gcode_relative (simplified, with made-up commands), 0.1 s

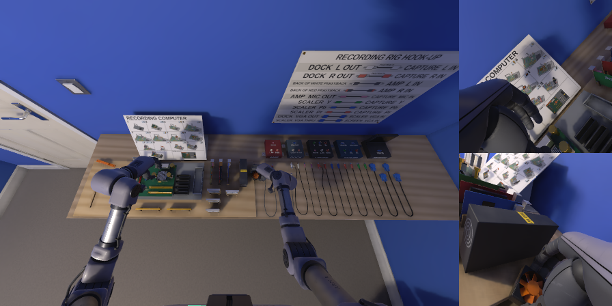R 480 -159 24, 3 26 -97, 79 58 18, 43, tips 14 18 124, 23 76 125, 5 76 125, -12 41 57, -27 39 53. L 431 342 246, 0 0 -100, -96 27 0, 32, tips 15 -23 124, 23 -71 125, 5 -70 125, -11 -40 66, -27 -38 59. Base. Head 0 66. Camera 220 0 926, 41 0 -91, 0 -100 0

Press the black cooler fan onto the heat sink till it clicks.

T1 G91 G1 X0.0 Y0.0 Z0.0 A0.0 B0.0 C0.0 S28.4
